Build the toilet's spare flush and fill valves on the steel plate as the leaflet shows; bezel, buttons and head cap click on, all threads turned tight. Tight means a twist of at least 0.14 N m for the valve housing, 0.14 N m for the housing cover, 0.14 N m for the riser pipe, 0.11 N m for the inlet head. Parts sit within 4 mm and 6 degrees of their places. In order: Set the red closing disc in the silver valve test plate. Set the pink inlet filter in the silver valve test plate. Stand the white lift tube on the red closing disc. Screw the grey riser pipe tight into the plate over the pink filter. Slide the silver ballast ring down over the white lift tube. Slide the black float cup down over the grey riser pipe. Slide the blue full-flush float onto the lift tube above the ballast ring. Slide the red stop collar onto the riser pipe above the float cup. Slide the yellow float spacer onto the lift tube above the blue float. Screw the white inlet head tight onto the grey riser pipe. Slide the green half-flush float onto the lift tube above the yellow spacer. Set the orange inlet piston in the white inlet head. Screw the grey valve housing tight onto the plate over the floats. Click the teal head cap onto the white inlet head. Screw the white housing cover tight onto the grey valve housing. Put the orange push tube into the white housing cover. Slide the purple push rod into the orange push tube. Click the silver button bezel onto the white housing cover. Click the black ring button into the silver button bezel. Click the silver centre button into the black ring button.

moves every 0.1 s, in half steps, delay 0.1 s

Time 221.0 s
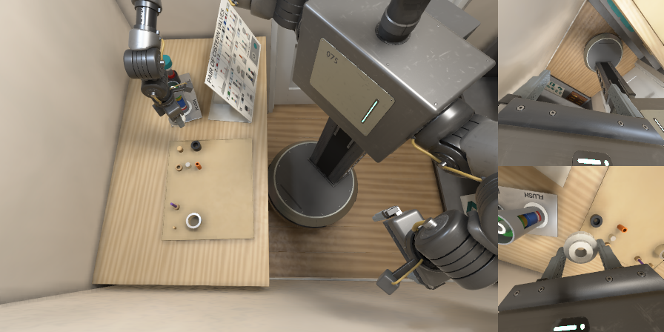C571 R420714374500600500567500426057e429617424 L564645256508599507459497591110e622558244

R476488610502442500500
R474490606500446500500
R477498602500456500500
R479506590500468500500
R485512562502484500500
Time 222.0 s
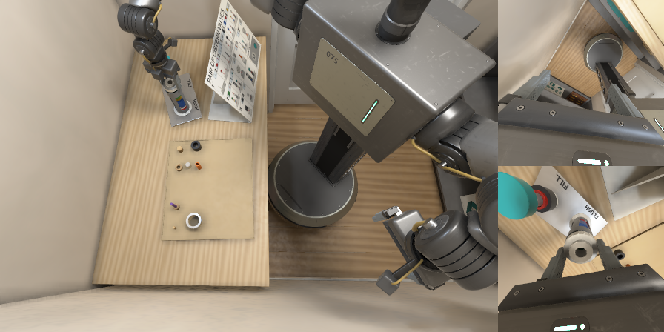C571 R413715408500600500595500468057e441622456 L564645256508599507459497591110e622558244

hold
R498504500
R496508500
R498510500
R500508500500502500500
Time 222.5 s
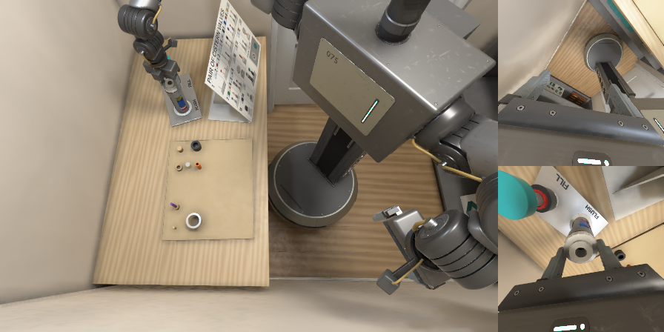C571 R412716408500600500595500468058e440622456 L564645256508599507459497591110e622558244

R500506500500518500500
R500504502500540500500
R500504502500572500500
R500504502500598500500
R500504502500610500500
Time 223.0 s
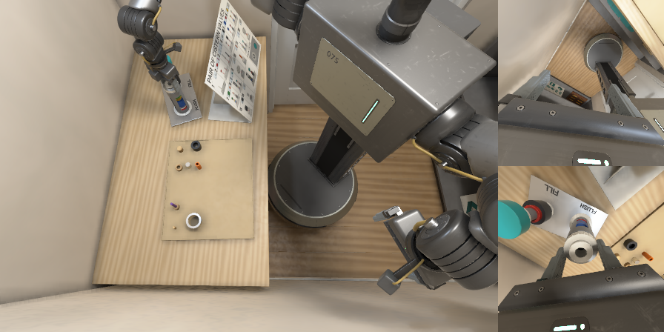C571 R412716408500600500576500435057e440623455 L564645256508599507459497591110e622558244

R500504502500614500500
R500504502500614500500
R500504502500614500500
R500504502500616500500
R500504502500614500500e502500504
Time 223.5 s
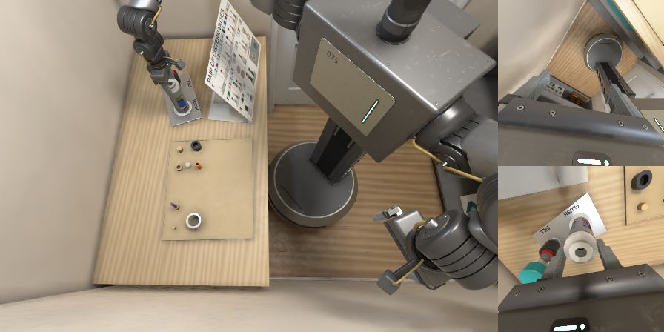C571 R412716408500600500485500401057e441625456 L564645256508599507459497591110e622558244

R500504502500612500500
R500504502500614500500
R500504502500614500500e500498498
R500504502500614500500
R500504502500614500500
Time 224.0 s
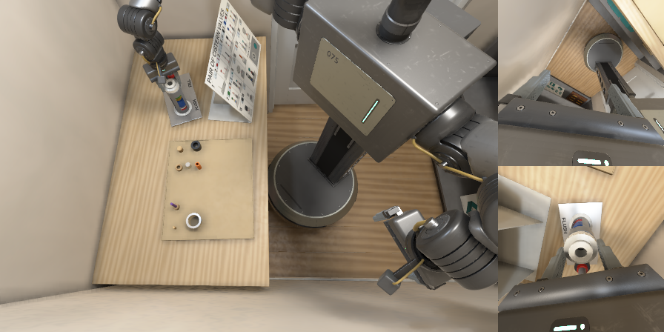C571 R412716408500600500408500460057e441626456 L564645256508599507459497591110e622558244

R502504502500614500500
R502504502500614500500
R500504502500614500500e500500500 Le500502500
R502504502500612500500
R502504502500614500500
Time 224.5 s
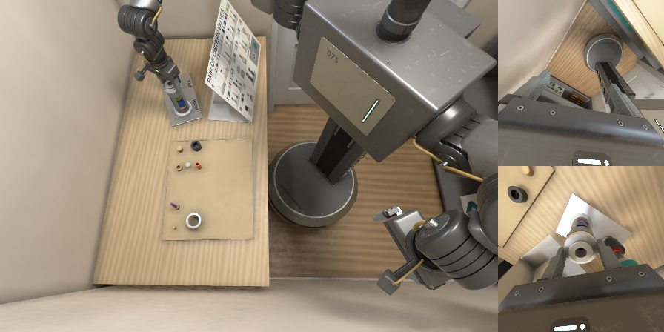C571 R412717408500600500418500557057e441626457 L564645256508599507459497591110e622558244

R500504502500614500500
R500504502500606500500
R500504502500568500500
hold
hold
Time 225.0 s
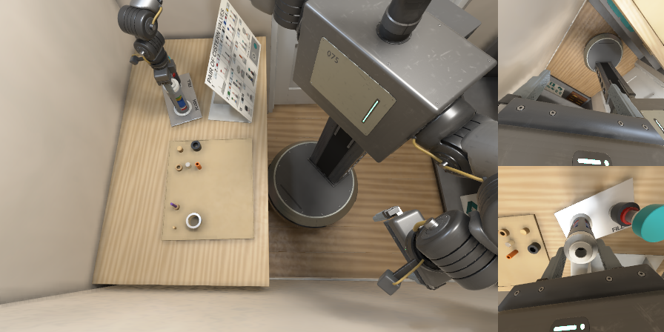C571 R412717408500600500485500599057e441628457 L564645256508599507459497591110e622558244

hold
R500500500
hold
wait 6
R500500500500500500510
hold
